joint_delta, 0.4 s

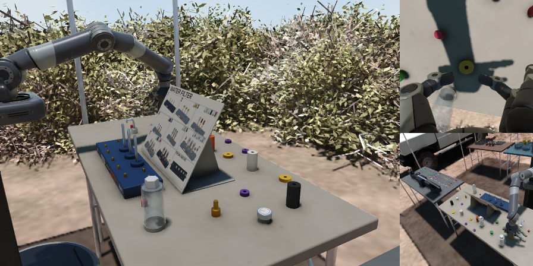R joints 18 66 37 63 -59 73 -96, 766 5 62, 0 0 -100, -9 100 0, 49, tips 0 -37 159, 30 125 157, 0 35 161, -30 125 157. Torso joints 853. Base. Camera -54 -1471 518, 55 78 -31, 81 -58 -2

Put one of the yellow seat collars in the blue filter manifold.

R496525492498500472514501t500500500i500500499m500500499r500500499 B500500500
